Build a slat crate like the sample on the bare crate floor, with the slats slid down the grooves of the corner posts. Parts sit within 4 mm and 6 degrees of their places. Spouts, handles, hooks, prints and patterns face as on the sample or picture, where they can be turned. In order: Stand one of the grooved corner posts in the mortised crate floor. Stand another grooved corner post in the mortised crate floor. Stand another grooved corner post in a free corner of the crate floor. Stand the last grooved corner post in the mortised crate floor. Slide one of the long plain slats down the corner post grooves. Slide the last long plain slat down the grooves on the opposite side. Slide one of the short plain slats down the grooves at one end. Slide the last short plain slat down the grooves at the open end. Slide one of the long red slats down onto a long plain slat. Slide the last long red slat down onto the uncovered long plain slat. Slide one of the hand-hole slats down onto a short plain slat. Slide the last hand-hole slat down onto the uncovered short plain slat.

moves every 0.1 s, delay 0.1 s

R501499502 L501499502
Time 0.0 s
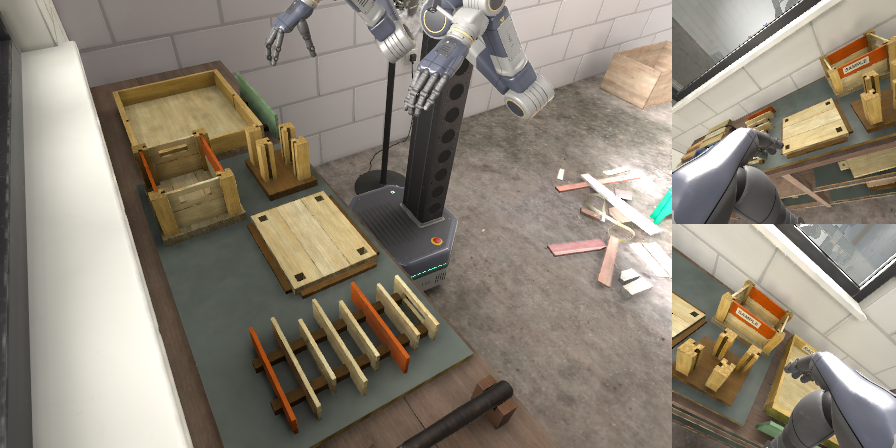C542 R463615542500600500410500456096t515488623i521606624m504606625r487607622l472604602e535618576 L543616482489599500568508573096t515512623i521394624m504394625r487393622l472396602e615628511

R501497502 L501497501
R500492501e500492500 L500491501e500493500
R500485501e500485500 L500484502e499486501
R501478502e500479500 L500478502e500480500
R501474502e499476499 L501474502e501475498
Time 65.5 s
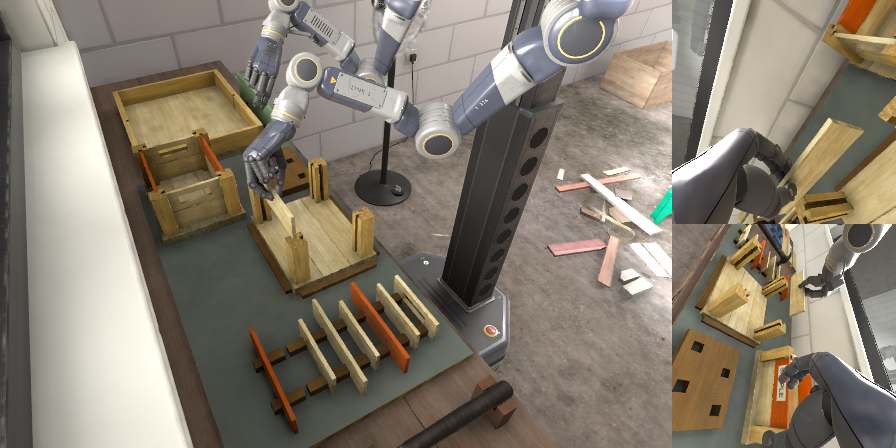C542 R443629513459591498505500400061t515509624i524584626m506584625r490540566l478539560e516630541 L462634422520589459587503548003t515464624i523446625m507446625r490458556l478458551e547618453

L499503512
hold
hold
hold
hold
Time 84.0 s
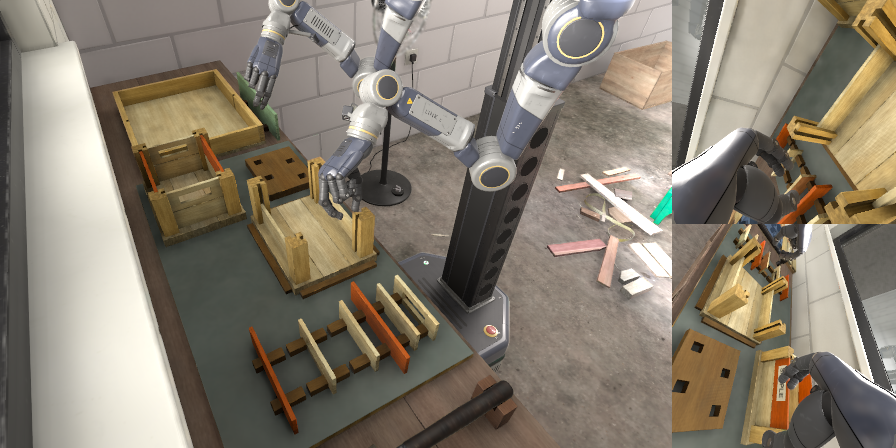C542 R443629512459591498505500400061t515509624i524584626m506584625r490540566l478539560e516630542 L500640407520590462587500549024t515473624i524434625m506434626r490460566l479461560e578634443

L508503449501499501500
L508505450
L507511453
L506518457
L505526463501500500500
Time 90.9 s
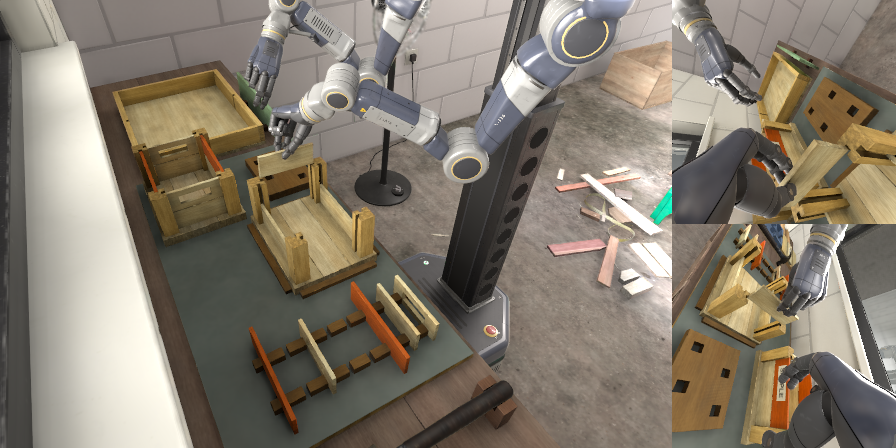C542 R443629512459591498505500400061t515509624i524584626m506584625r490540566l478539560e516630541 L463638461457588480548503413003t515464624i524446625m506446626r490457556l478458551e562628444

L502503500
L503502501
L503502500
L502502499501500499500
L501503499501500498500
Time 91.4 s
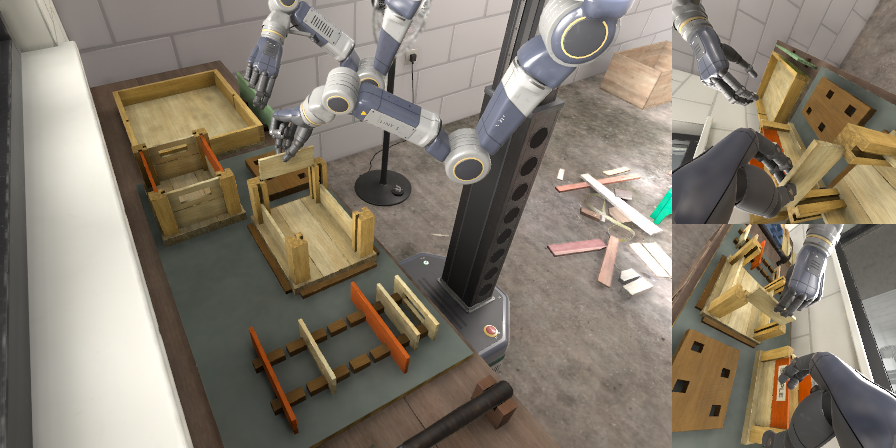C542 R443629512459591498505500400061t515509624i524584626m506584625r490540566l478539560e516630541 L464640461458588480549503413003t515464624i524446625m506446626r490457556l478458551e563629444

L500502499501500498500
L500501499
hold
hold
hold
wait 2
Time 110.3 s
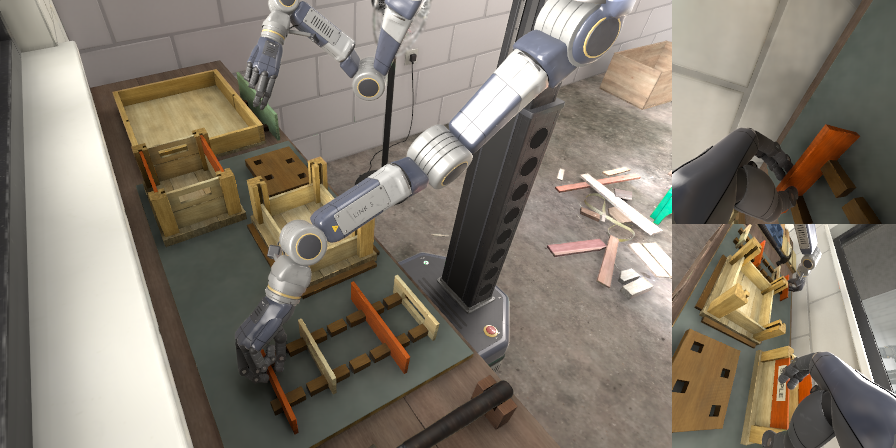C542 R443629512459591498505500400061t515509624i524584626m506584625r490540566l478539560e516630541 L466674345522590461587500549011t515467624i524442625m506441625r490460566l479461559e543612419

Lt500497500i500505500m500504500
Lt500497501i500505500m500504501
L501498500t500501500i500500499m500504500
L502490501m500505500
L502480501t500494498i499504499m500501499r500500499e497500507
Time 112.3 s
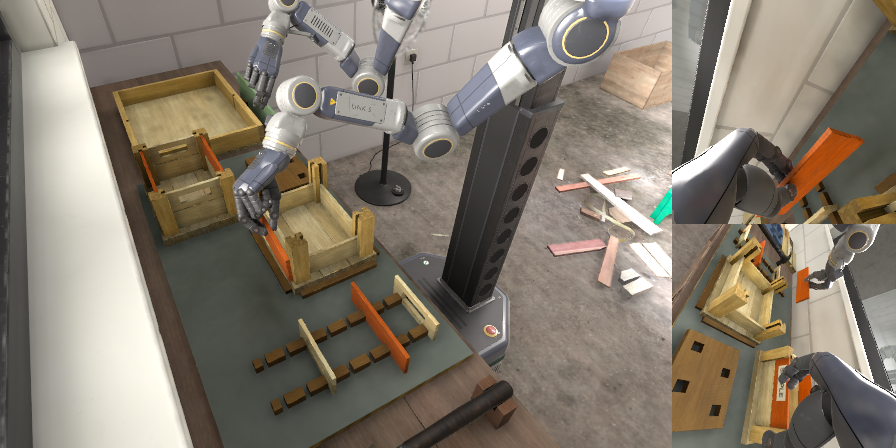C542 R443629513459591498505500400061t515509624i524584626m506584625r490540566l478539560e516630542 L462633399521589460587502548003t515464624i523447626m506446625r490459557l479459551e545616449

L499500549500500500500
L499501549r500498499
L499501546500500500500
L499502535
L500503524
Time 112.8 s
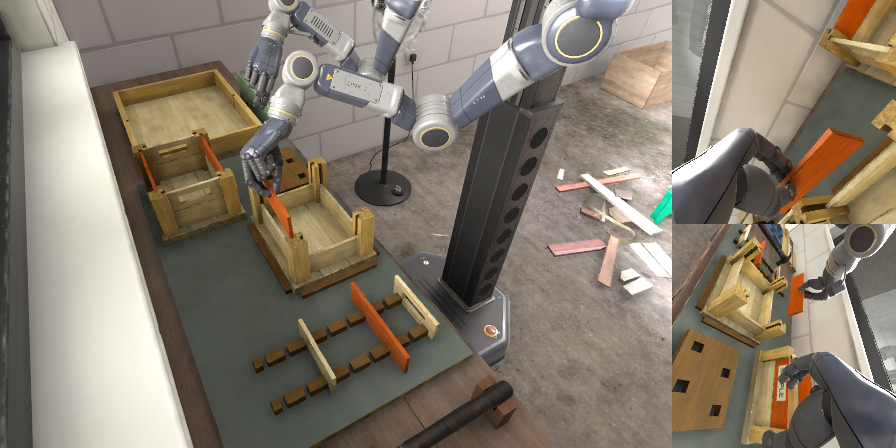C542 R443629513459591498505500400061t515509624i524584626m506584625r490540566l478539560e516630541 L460634425521589459588502548003t515464624i523447626m507446625r490457556l478458551e546615457

L501502511
L501501502
hold
hold
L501500499498497502500
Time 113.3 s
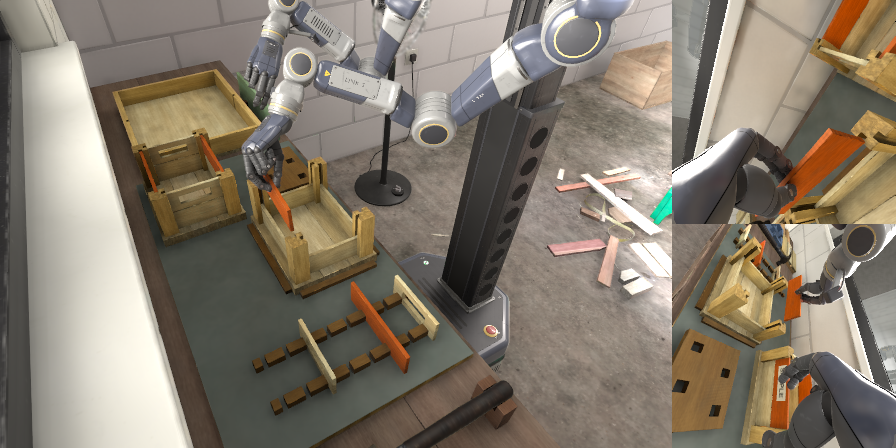C542 R443629512459591498505500400061t515509624i524584626m506584625r490540566l478539560e516630541 L460635427521589459587502548003t515464624i523447626m507446625r490457556l478458551e546615458

L500502499497495504500
L500503500498496503500
L501504500
L502504500500500500500
L502504499
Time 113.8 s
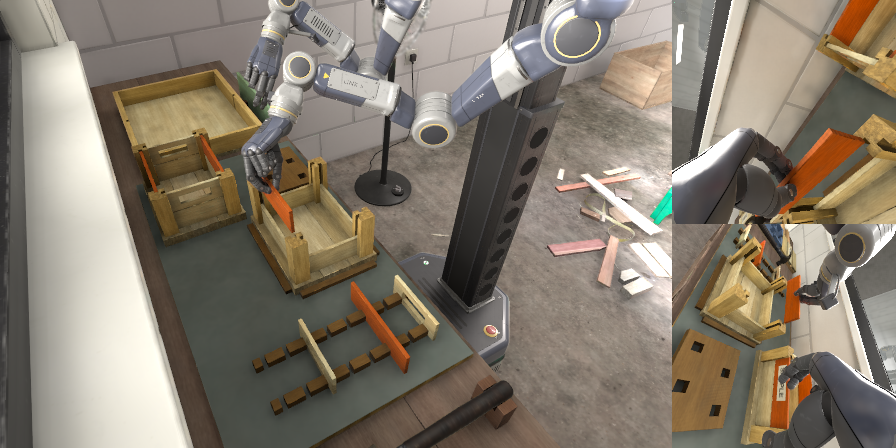C542 R443629512459591498505500400061t515509624i524584626m506584625r490540566l478539560e516630541 L460637427520588458585506553003t515464624i523447626m507446625r490457556l478458551e547616458

L501504499
L501504500
L501503500
L501502501
L501502500
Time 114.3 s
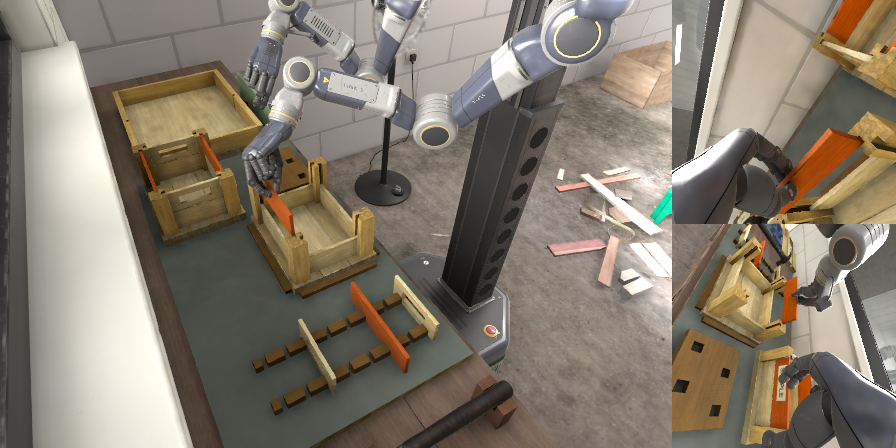C542 R443629512459591498505500400061t515509624i524584626m506584625r490540566l478539560e516630541 L460639428520588458585506553003t515464624i523447626m507446625r490457556l478458551e547616458

L502502499
L502502499501500501500
L502502499502500501500
hold
hold
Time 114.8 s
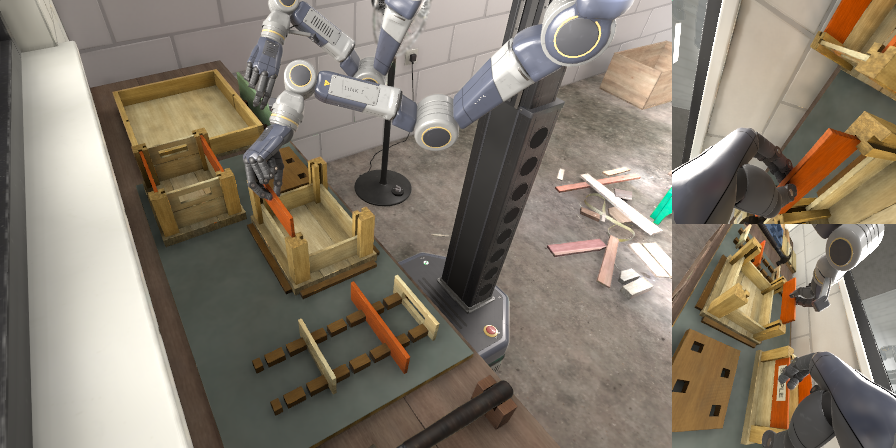C542 R443629512459591498505500400061t515509624i524584626m506584625r490540566l478539560e516630541 L460641427519589459585506553003t515464624i523447626m507446625r490457556l478458551e548617457

hold
L502507499
L502516499501500501500
L502524499
L503526499501500501500
L503522499
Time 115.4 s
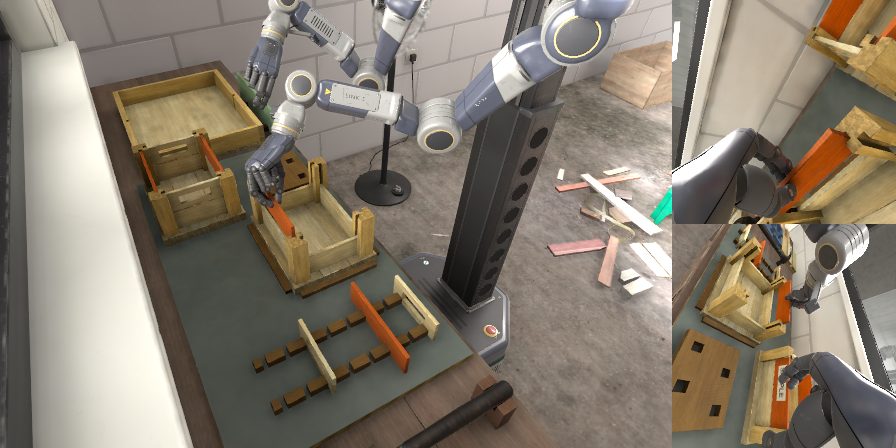C542 R443629512459591498505500400061t515509624i524584626m506584625r490540566l478539560e516630541 L460649427519590460585506553003t515464624i523447626m507446625r490457556l478458551e550619456

L502515499501500500500
L501507500
hold
Lt504486496i498510497
hold
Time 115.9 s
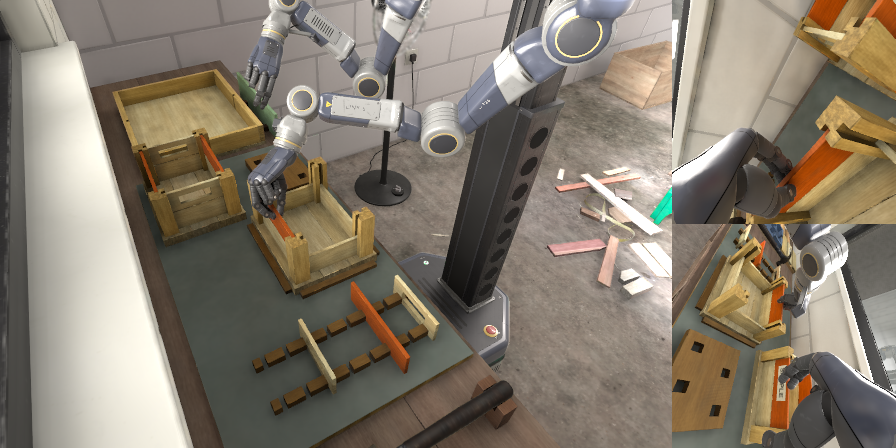C542 R444628513459591498505500400061t515509624i524584626m506584625r490540566l478539560e516630541 L460654427518590461585506553003t514464624i523447625m507446625r490457556l478458551e551620455

Lt503489497i499508497m499504498
L502502500t501496499i499502499m500501500
Lt500501500i500499500m500499500
Lt500502500i500497500m500498500
L502501500t500503500i500496500m500497500
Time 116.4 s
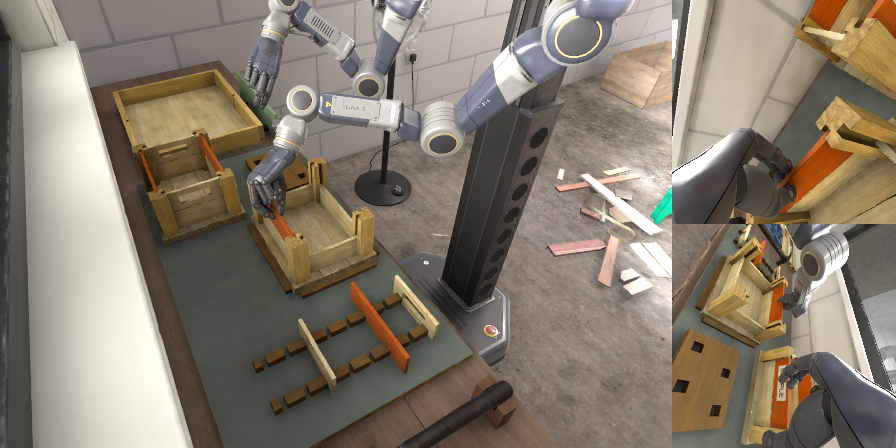C542 R443629512459591498505500400061t515509624i524584626m506584625r490540566l478539560e516630541 L460654427518590461585506553007t514467625i524446626m507445625r490457556l478458551e551620455

L502498500t500504500i500495500m500495500
L502495500t501508500i499488500m500490500r500500503l500502504
L502487500t501504500r500501504l500501503e498497505
L502476499i500493499r500502507l501502506
L507466493r500501504
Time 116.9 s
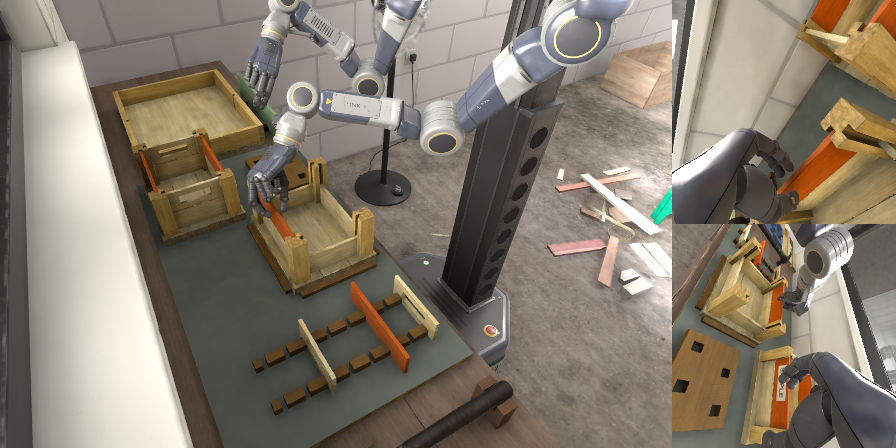C542 R443629512459591498505500400061t515509624i524584626m506584625r490540566l478539560e516630542 L460649427518590461585506553024t514473624i523434626m506434625r490458560l478460554e550619457

L515463485r500499504l500500503
L526477473500501499500r500500502l500500502
L535493463r500500502l500500502
L539501459500501498500
L539502460r500501501
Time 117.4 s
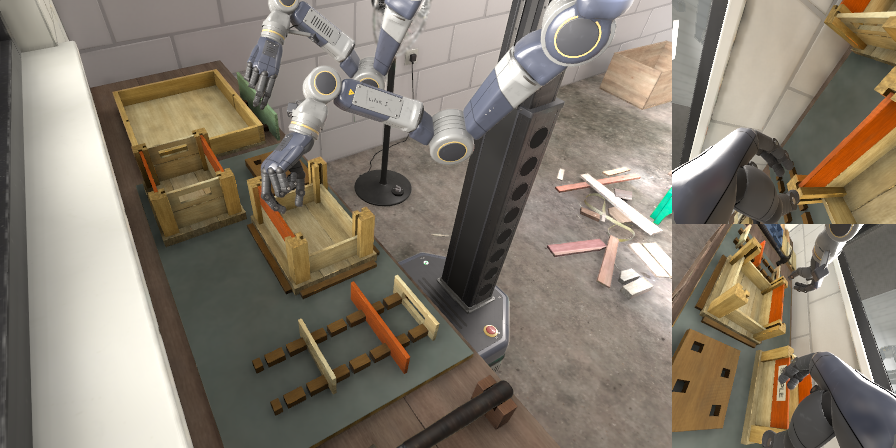C542 R443629512459591498505500400061t515509624i524584626m506584625r490540566l478539560e516630541 L475639412519590461586504552024t515473624i524434625m506434625r490459565l478461559e558625452

L538502461501500499500r500501501
L537502461501501498500
L537502460
L538504460500500499500r500500501e521509491
L537510463500500499500e522508493
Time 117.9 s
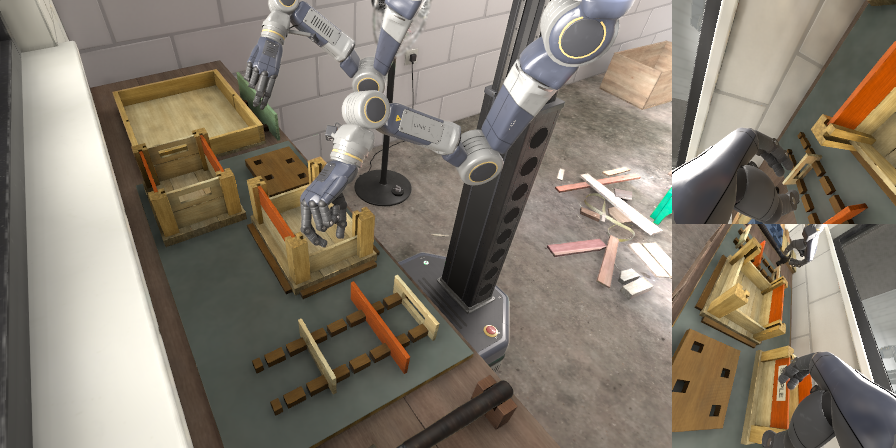C542 R443629512459591498505500400061t515509624i524584626m506584625r490540566l478539560e516630542 L496641390521590462586502551024t515473624i524434625m506434625r490460566l479461559e572632445

L533517466500501499500
L529524469
L526531473500500499500
L521535478
L517537483
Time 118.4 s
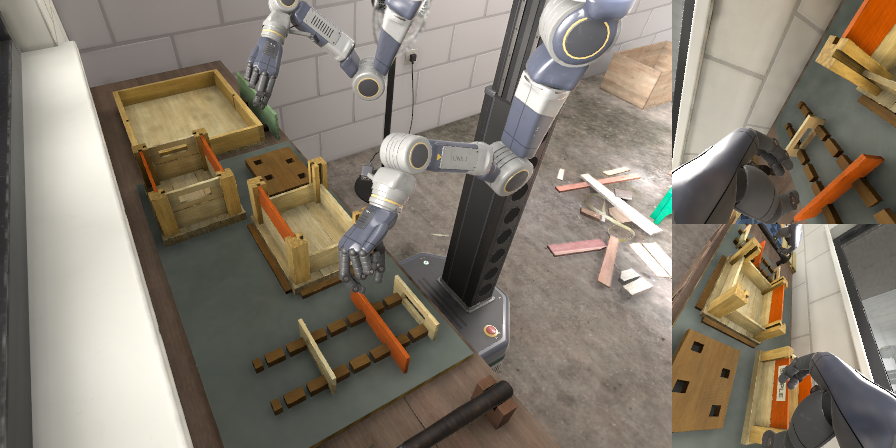C542 R443628512459591498505500400061t515509624i524584626m506584625r490540566l478539560e516630542 L512655375522590462587500550024t515473624i524434625m506434625r490460566l479461559e586636442

L513531488
L511523491
L506512495
hold
hold
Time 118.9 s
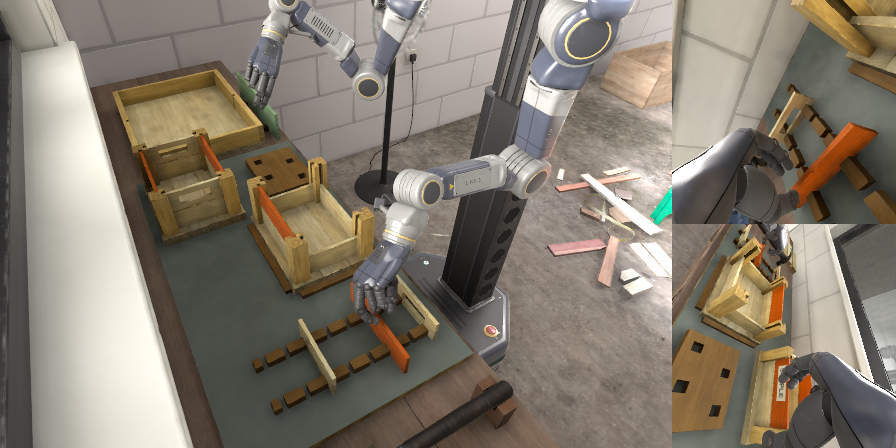C542 R443629512459591498505500400061t515509624i524584626m506584625r490540566l478539560e516630542 L516666370522590462587500550024t515473624i524434625m506434625r490460566l479461559e592636441

hold
hold
L501500500
L500500500
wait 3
L501507501t500495500i500504500m500505500
L501515501
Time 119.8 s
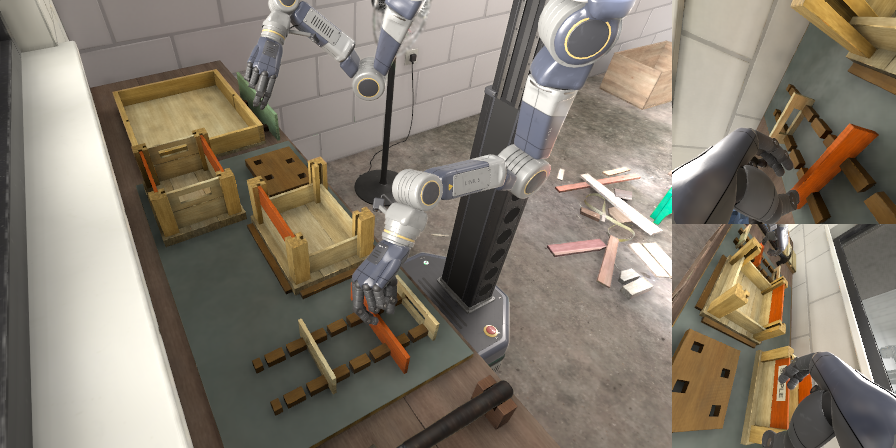C542 R443629512459591498505500400061t515509624i524584626m506584625r490540566l478539560e516630542 L516667371522590462587500550022t515472624i524435625m506435625r490460566l479461559e593636441

L501516500t500495500m500505500
L501514500500501500500t500495500i500504500m500505500
L502508500t500495500m500505500
L502503500500500500500t500495500i500504500m500505500
Lt500495500i500504500m500505500
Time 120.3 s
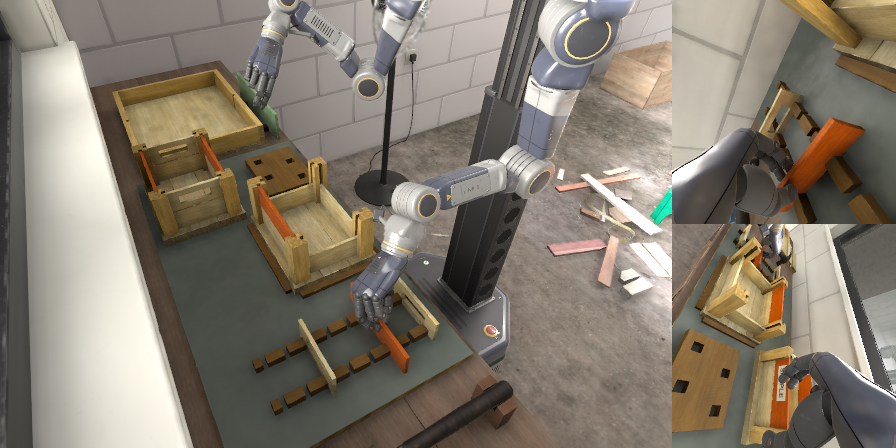C542 R443629512459591498505500400061t515509624i524584626m506584625r490540566l478539560e516630542 L516673371522590461587500549008t515464625i524441625m506443625r490460566l479461559e594636441

Lt500500499i500504500m500501500
Lt500500499i500504500
L501498500i500505500m500499499
L501490500t501495499i499500500m500503499
L501478500t501489497i499502498m499505498r500500498l500500499
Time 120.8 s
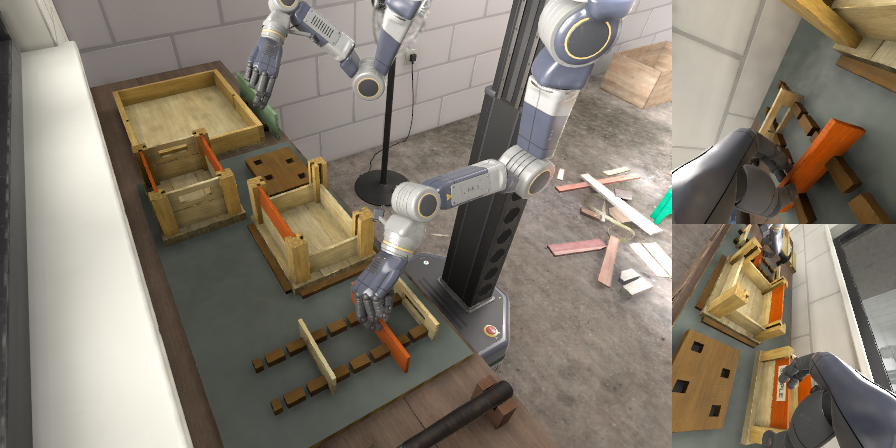C542 R443629512459591498505500400061t515509624i524584626m506584625r490540566l478539560e516630542 L516671371522590461587500549006t515465624i524445626m507444625r490460566l479461559e594636441

L501466500t502484495i499504497m499507497r500500497l501500497
L500458502i499506497m499507497
L498457512i499507498r500500497
L496458522t501487496m500507497r500500497l500500498
L494460531l500500498
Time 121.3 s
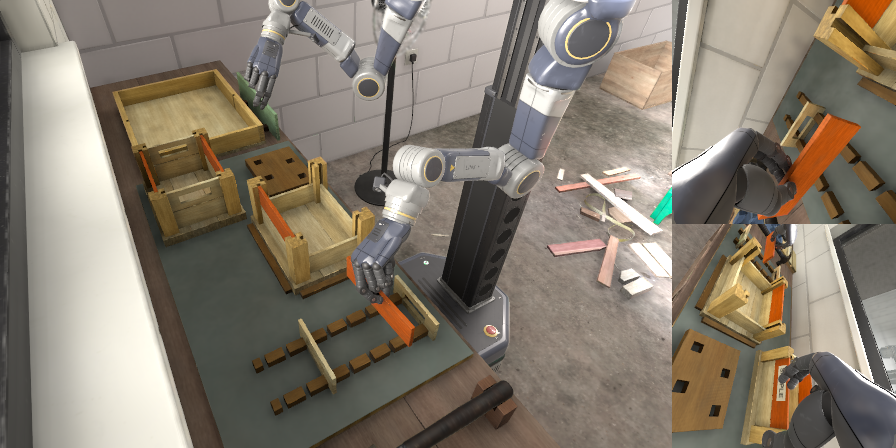C542 R443629512459591498505500400061t515509624i524584626m506584625r490540566l478539560e516630542 L514650376522590461587500549004t515462624i524444625m506445625r490460562l479461556e587636441

L492463536r500500497l500499498
L491467540500500500500
L490472543r500500497l500499498e483496511
L490481547
L489490550501500501500
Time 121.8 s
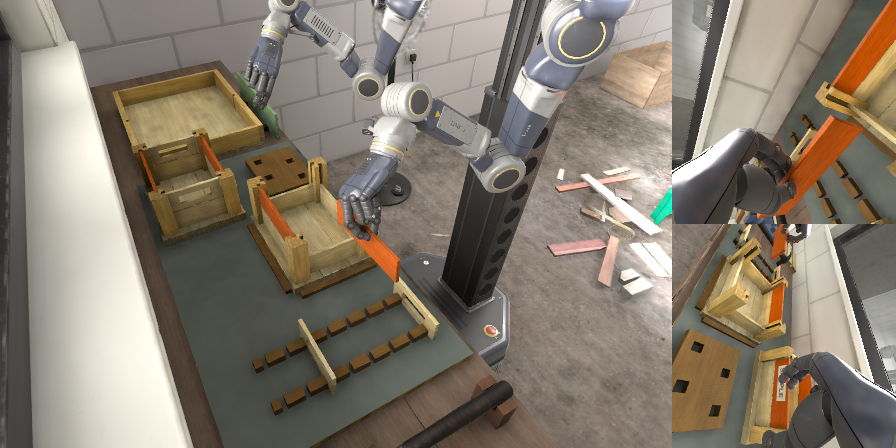C542 R443629512459591498505500400061t515509624i524584626m506584625r490540566l478539560e516630541 L508634399521590461587501549003t515462624i524444625m506444625r491460558l479459553e579634445

L489497551t500487495r499499498l500499498
L489500552
L488501552500501501500
L488501551m499508496r500498499
L489500550
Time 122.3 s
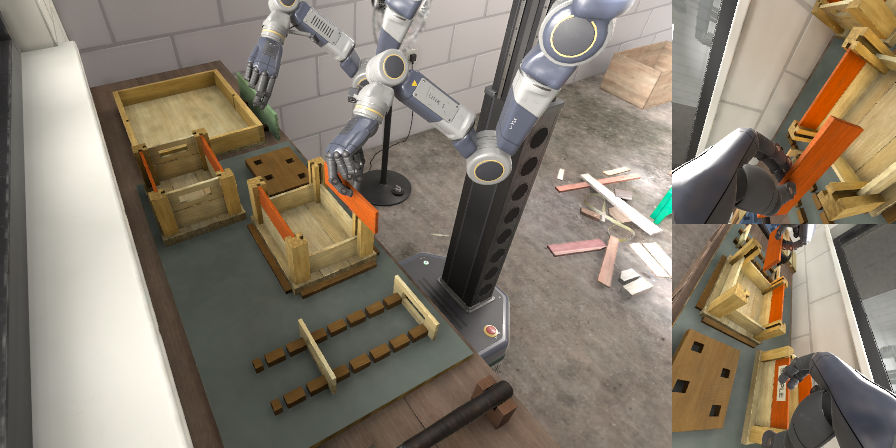C542 R443629512459591498505500400061t515509624i524584626m506584625r490540566l478539560e516630541 L500633427519590461587503548003t515462624i524444625m506444625r490459556l478458551e575633450

L490500548501500501500
L492503538
L495504525
L499503512
hold
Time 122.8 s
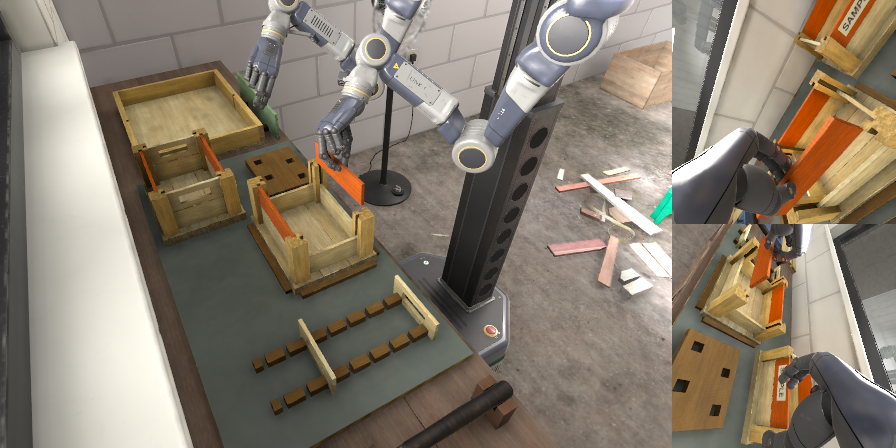C542 R443629513459591498505500400061t515509624i524584626m506584625r490540566l478539560e516630541 L496635445518590461587503548003t515462624i524444625m506445625r490457556l478458551e571630456

hold
L501499499
L501499499501501500500
L502501499502502501500
L503504499503503502500
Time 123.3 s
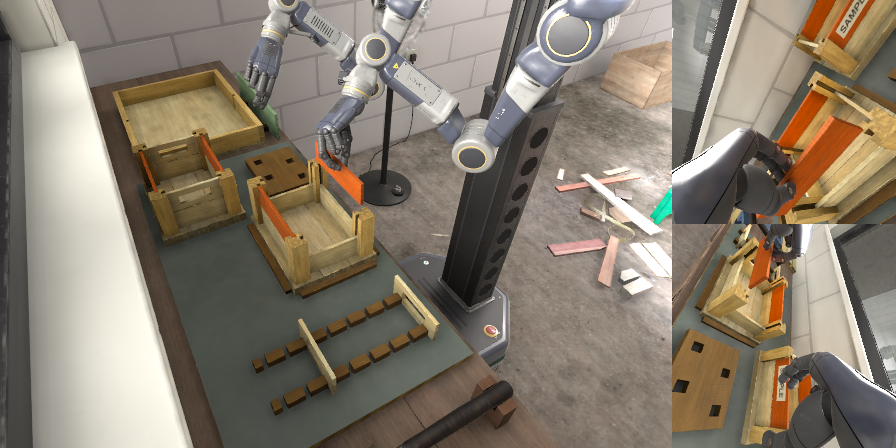C542 R443629513459591498505500400061t515509624i524584626m506584625r490540566l478539560e516630541 L496635445517591462588503547003t515462624i524444625m506445625r490457556l478458551e572630455

L503504499
L502504499501501500500
L501504500
L501504500
L501504500
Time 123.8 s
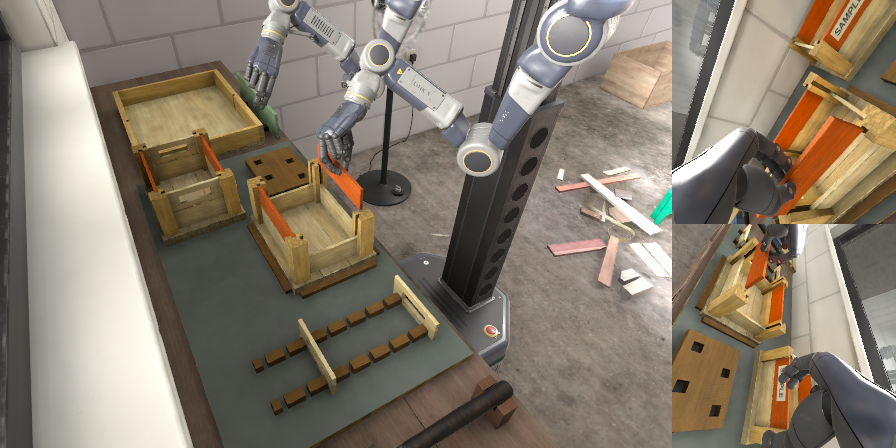C542 R443629512459591498505500400061t515509624i524584626m506584625r490540566l478539560e516630541 L496638445516592464589502545003t515462624i524444625m506445625r490457556l478458551e574631454

L502505500
L502505499
L502504499
L501502500
hold
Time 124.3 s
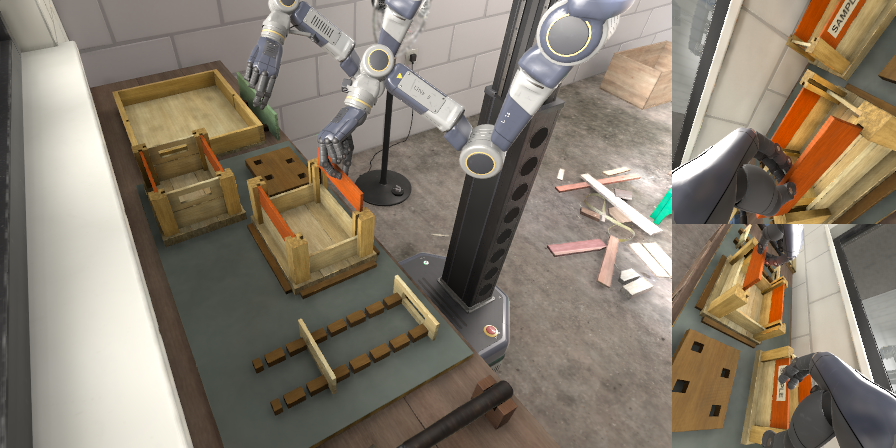C542 R443629512459591498505500400061t515509624i524584626m506584625r490540566l478539560e516630541 L496640445516592464589502545003t515462624i524444625m506445625r490457556l478458551e575632453

hold
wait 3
L502500499
hold
L502499499
Lt500488496i498507497
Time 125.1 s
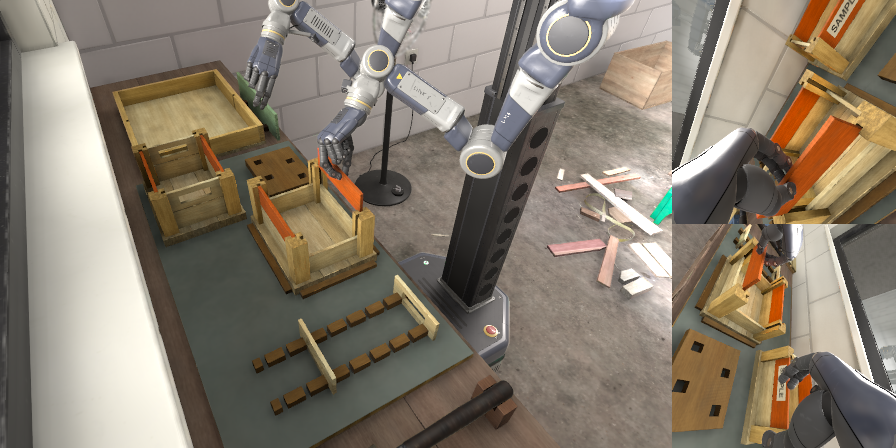C542 R443629512459591498505500400061t515509624i524584626m506584625r490540566l478539560e516630541 L496640445516592464589502545003t515462624i524444625m506445625r490457556l478458551e575632453

hold
hold
L501508500
L501518500
L502524499499500500500
L502526499
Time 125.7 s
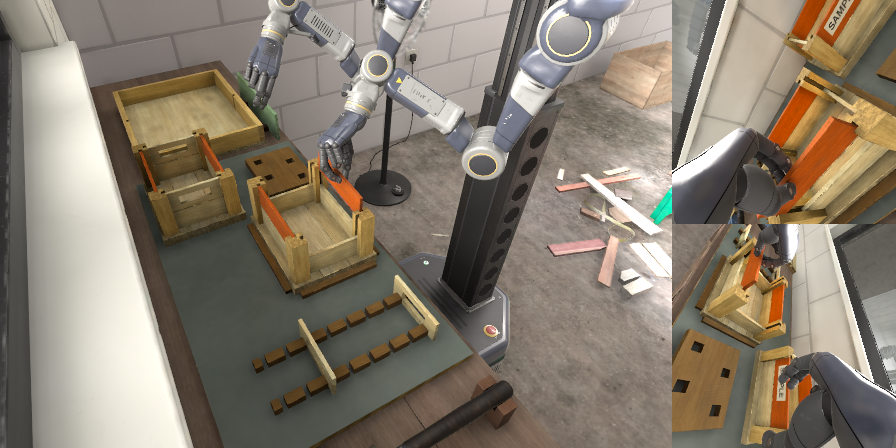C542 R443629512459591498505500400061t515509624i524584626m506584625r490540566l478539560e516630541 L496646445516592464589502545003t514463624i523444625m506445625r490457556l478458551e578633451

L501522500
L501515500
L502507499
L502502499
hold
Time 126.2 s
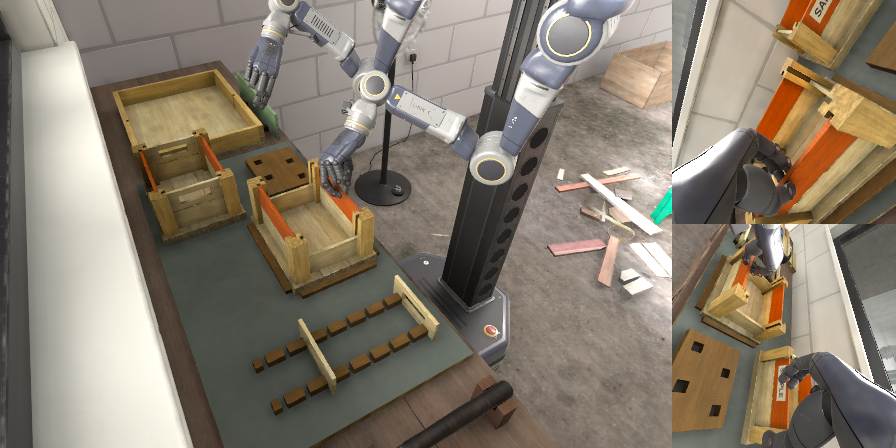C542 R443628513459591498505500400061t515509624i524584626m506584625r490540566l478539560e516630541 L496654445516592463589503545003t514463624i523444625m506445625r490457556l478458551e580634449

hold
Lt500494498i500503499m500504498
L502501499t500499500i500500501m500501500
Lt500501500i500498500m500498500
L502500500t500503500i500497500m500497500
L502499499t500504500i500496500m500496500
L501496499t500508500i500492500m500491500r500501502l500501501e499499505
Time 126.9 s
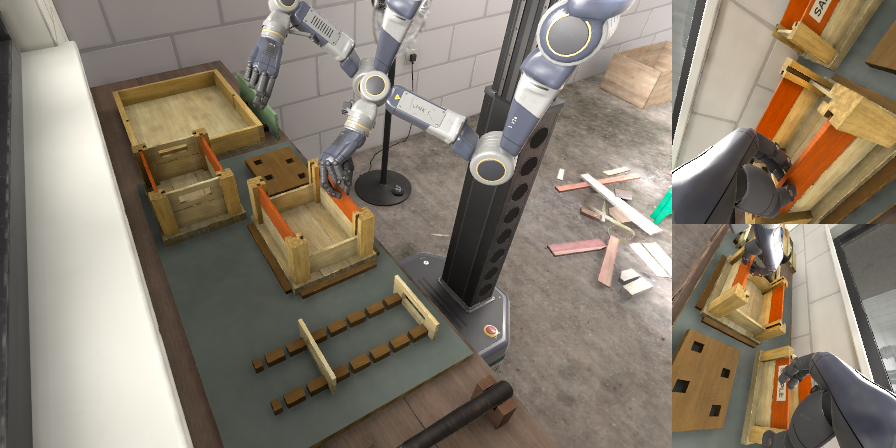C542 R443629512459591498505500400061t515509624i524584626m506584625r490540566l478539560e516630541 L496654445516591463589503545010t514466624i523441625m506442625r490457556l478458551e580634449

L501487500t501507500r500503503l501503503
L501477499i500495500r500502506l500502505
L500468490500499500500r500501504
L499464480r500500503l500500502
L497476465r500500502l501500502
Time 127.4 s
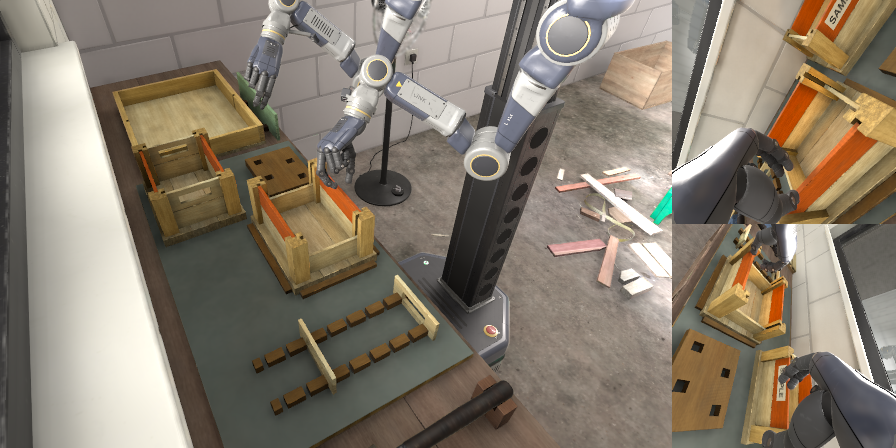C542 R443629513459591498505500400061t515509624i524584626m506584625r490540566l478539560e516630542 L496641441516592463589503546024t515473624i523435625m506434625r490460562l478461556e576632453

L495492452501499500500i500499500r500500502
L494500446r500500502
L494501446501500501500r500500502l500500502
L494501447501500501500r500500502
L494501447501499500500r500500502l500500502
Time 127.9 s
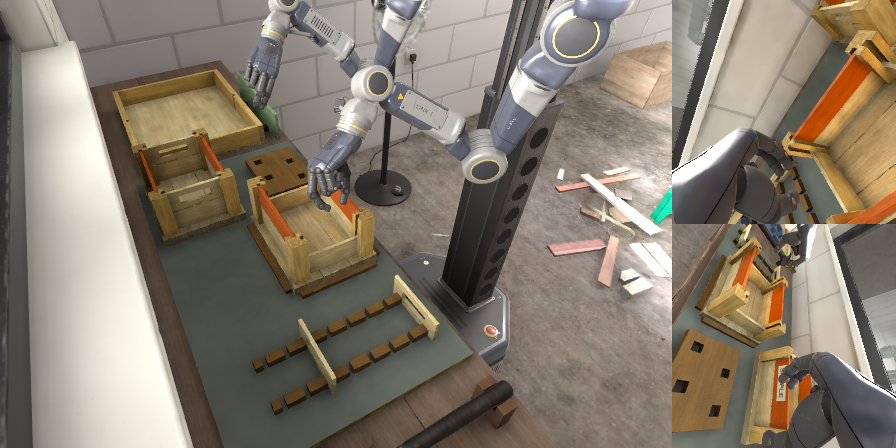C542 R443629512459591498505500400061t515509624i524584626m506584625r490540566l478539560e516630541 L492639412517592466588501547024t515473624i523434625m506434625r490460565l478461558e573632448

L493502447501499500500
L493502447501499501500
L494502447e481493494
L494503448
L495509451501499501500
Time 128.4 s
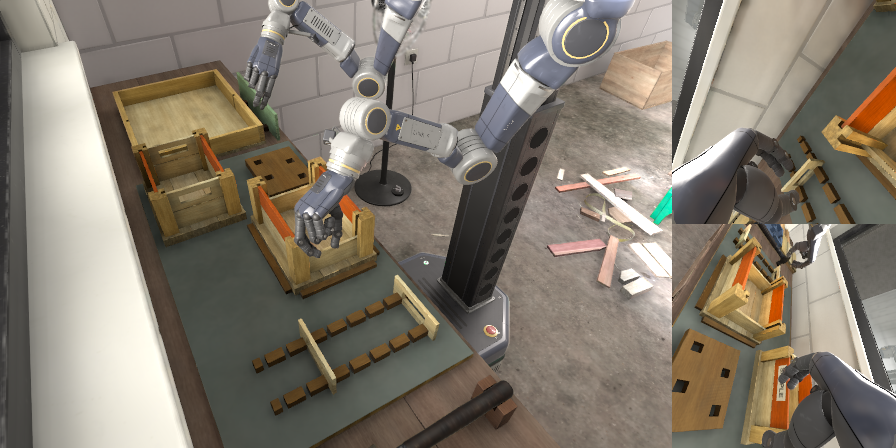C542 R443629512459591498505500400061t515509624i524584626m506584625r490540566l478539560e516630542 L489641383518593468588500548024t515473624i523434625m506434625r490460566l478461559e562629444

L495517454
L495524460
L496531466500500500500
L497535472
L498536478500500501500
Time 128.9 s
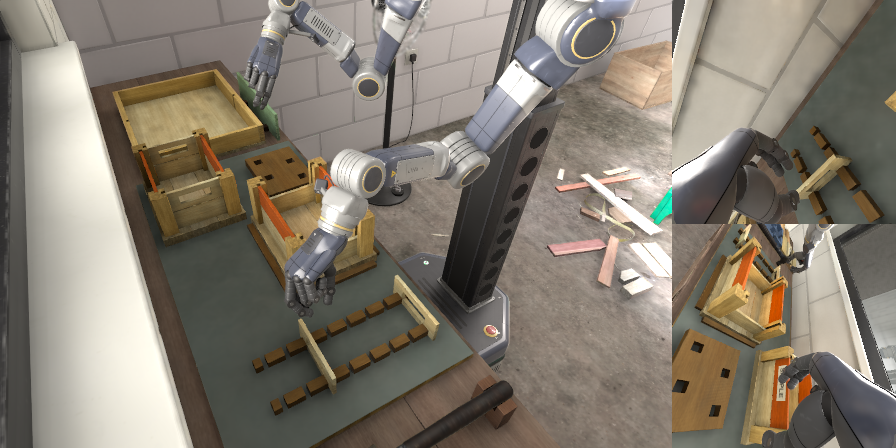C542 R443629512459591498505500400061t515509624i524584626m506584625r490540566l478539560e516630541 L486655361518593469587499549024t515473624i523434625m506434625r490460566l478461559e558626436

L499531484
L499523489
L500512495
L501504499
hold
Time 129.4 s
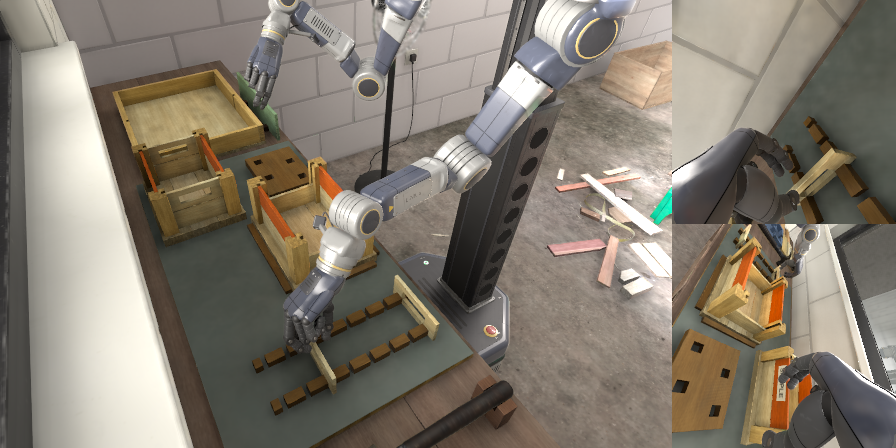C542 R443629512459591498505500400061t515509624i524584626m506584625r490540566l478539560e516630541 L486666356517594469587500549024t515473624i523434625m506434625r490460566l478461559e558626434

hold
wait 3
L500499501
hold
hold
hold
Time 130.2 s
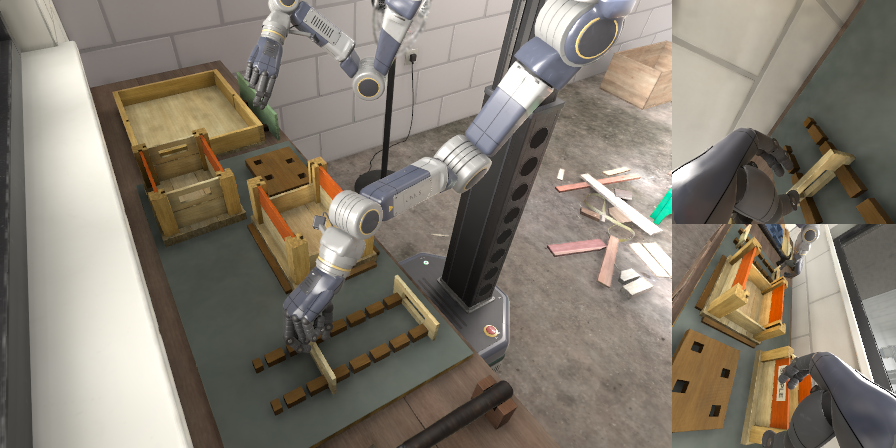C542 R443629512459591498505500400061t515509624i524584626m506584625r490540566l478539560e516630542 L485666356517594469587500549024t515473624i523434625m506434625r490460566l478461559e558626434

L501506500t500495500i500504500m500504500
L501513500
L502515500i500505500m500504500
L502512500t500496500i500505500m500504500
L501507500t500496500i500505500m500504500
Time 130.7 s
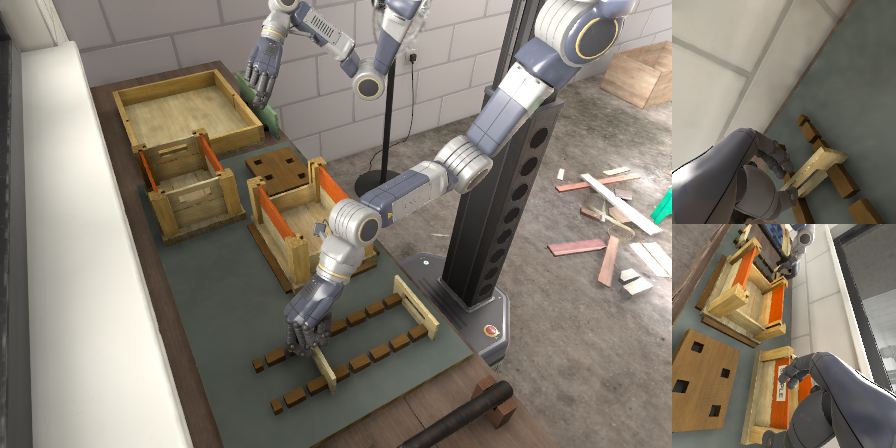C542 R443629512459591498505500400061t515509624i524584626m506584625r490540566l478539560e516630542 L486672356517594469587500549014t515468624i523439625m506439625r490460566l478461559e559627434

L501502500t500496500i500505500m500504500
Lt500496500i500505500m500504500
Lt500496500i500505500m500504500
Lt500501500m500504500
L501498500t500499500i500502500m501500500
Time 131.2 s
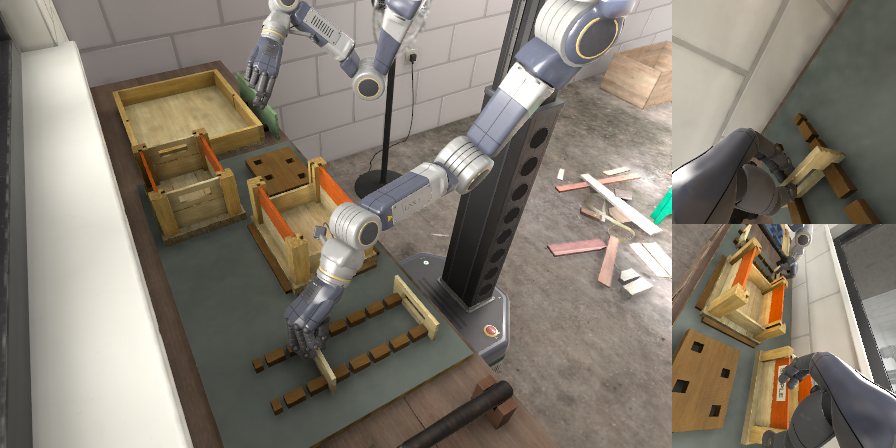C542 R443629512459591498505500400061t515509624i524584626m506584625r490540566l478539560e516630541 L486672356517594469587500549006t515465625i524445626m506444625r490460566l478461559e559627434

L501490500t501492498i499503499m500501499r500500499l500500499
L501479500t501485496i499505498m500503498r500500497l501500497
L501467500t501484494i499507497m499506497
L501458502500501500500t501486495r500500497e489494502
L500457510500506500500t502485495i498509497m499508497r500500497l501499498e491495504
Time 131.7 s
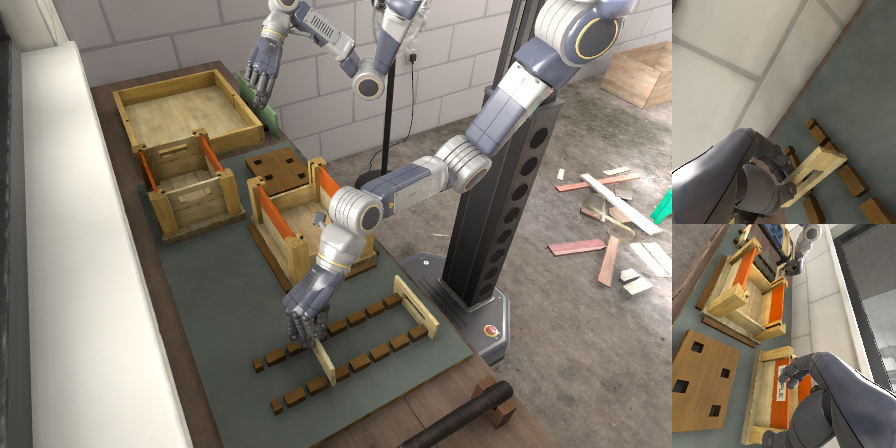C542 R443629512459591498505500400061t515509624i524584626m506584625r490540566l478539560e516630542 L486659356517594469587500549003t515463624i524445626m506444625r490460563l479461557e556626434

L498460518500511500500t502486495l501499498
L498464524500515500500r500500497l500500498
L498468527500517500500t502485495r500500497l500500498
L498470528500518500500
L497471529500518500500r500499497l500499498
